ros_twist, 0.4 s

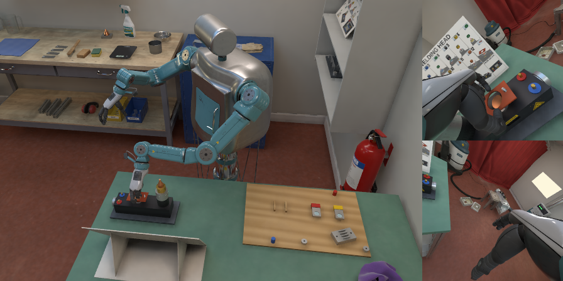R 472 -315 249, 0 0 -100, 100 0 0, 96, tips 15 -12 123, 21 106 124, 4 106 125. L 560 98 96, 3 -2 -100, -66 -75 0, 30, tips 16 -16 107, 16 -79 109, 6 -45 63. Base. Camera 866 1157 1283, -43 -64 -64, -83 56 -1

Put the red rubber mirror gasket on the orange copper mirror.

right_twist: {linear: {x: 0.000, y: 0.000, z: 0.000}, angular: {x: 0.00, y: 0.00, z: 0.00}}
right_gripper: {position: 0.096}
right_thumb: {thumb_x: 0.000, thumb_y: 0.000, thumb_z: 0.000}
right_index: {index_x: 0.000, index_y: 0.000, index_z: 0.000}
right_middle: {middle_x: 0.000, middle_y: 0.000, middle_z: 0.000}
left_twist: {linear: {x: -0.002, y: 0.000, z: -0.054}, angular: {x: 0.00, y: 0.00, z: 0.00}}
left_gripper: {position: 0.015}
left_thumb: {thumb_x: 0.000, thumb_y: 0.000, thumb_z: 0.000}
left_index: {index_x: 0.000, index_y: 0.000, index_z: 0.000}
left_middle: {middle_x: 0.000, middle_y: 0.000, middle_z: 0.000}
cmd_vel: {linear: {x: 0.000, y: 0.000}, angular: {z: 0.000}}
